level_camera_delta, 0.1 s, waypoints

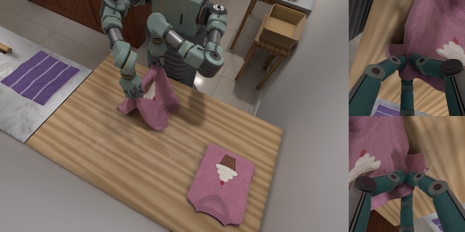R -144 751 487, 0 100 1, -100 0 -4, 4, tips 0 -10 147, 3 3 148, -14 7 145. L -36 751 695, 0 100 0, 54 0 -84, 6, tips 0 12 146, 3 -3 148, -13 -7 145. Base. Camera 1003, 6 89 45, 100 -7 0

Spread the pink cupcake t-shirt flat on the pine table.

R498473502499500500519t500524485i470482473m526485480 L501473501500499500515t500478487i470518472m526514481 B500500500
